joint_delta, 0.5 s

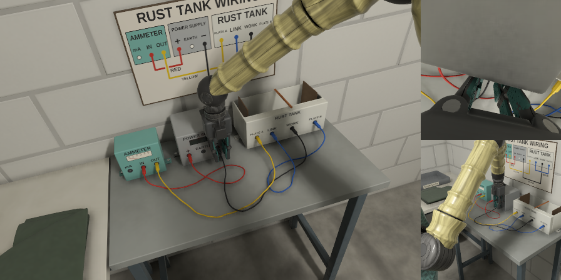R joints 137 5 22 94 -25 -49 49, 789 -77 876, 0 0 -100, -33 -94 0, 25. Torso joints 498. Camera 202 278 1503, 67 -37 -64, -56 -82 -11

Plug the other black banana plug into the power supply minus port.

R578472486575488564539511
